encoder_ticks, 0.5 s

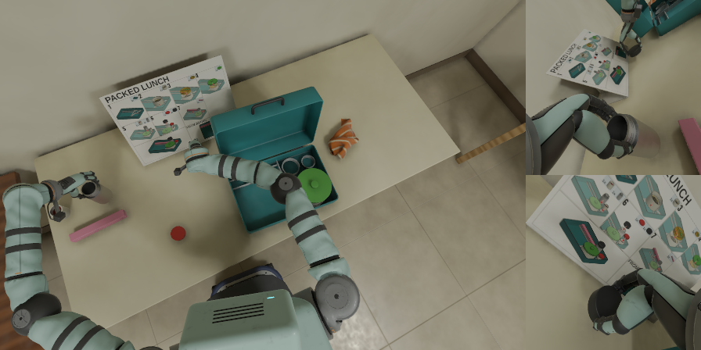R joints 96 23 -80 58 76 -76 91, 690 -7 841, 0 0 -100, 100 -8 0, 53, tips 13 9 105, 17 75 107, 3 74 106. L joints 80 67 -56 57 134 -78 -25, 660 356 918, 0 0 -100, -64 76 0, 43, tips 13 -11 104, 18 -66 105, 3 -66 105. Torso joints 172. Base. Camera 240 -51 1823, 28 -16 -95, -36 -93 5
3139,2310,1143,2706,2910,1180,3087,53,13,9,105,17,75,107,3,74,106,2953,2805,1409,2699,3573,1157,1762,43,13,-11,104,18,-66,105,3,-66,105,172,0,0,2048

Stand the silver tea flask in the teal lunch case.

3146,2413,1127,2917,2920,1160,3125,38,14,40,97,16,61,107,4,56,102,2980,2836,1404,2759,3578,1141,1822,28,16,-46,94,17,-45,100,4,-53,102,173,0,0,2048
